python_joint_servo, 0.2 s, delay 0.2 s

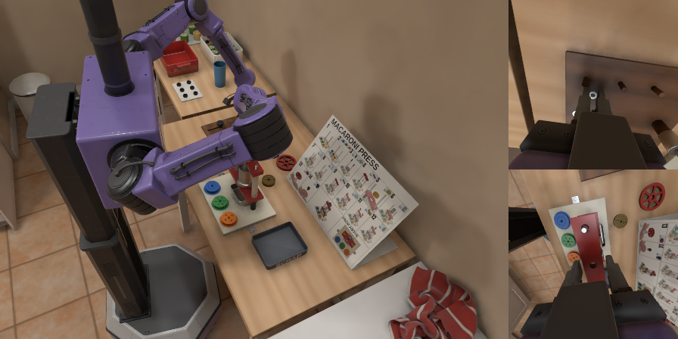R joints 122 12 61 112 -46 -71 3, 374 12 1009, 0 0 -100, 98 21 0, 46. L joints 114 44 10 91 -48 -36 35, 463 420 800, 0 0 -100, 20 -98 0, 14. Torso joints 813. Base. Camera 159 -769 1825, 20 64 -74, 97 -24 5
right.servo_j([2.135, 0.217, 1.058, 1.962, -0.801, -1.241, 0.052])
right.gripper.move(0.046)
left.servo_j([1.984, 0.766, 0.172, 1.582, -0.837, -0.625, 0.617])
left.gripper.move(0.014)
torso.move(0.813)
base.move(0.000, 0.000, 0.000)

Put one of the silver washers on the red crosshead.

right.servo_j([2.245, 0.525, 1.019, 2.090, -0.736, -1.375, -0.078])
left.servo_j([1.981, 0.764, 0.173, 1.581, -0.836, -0.623, 0.618])
left.gripper.move(0.013)
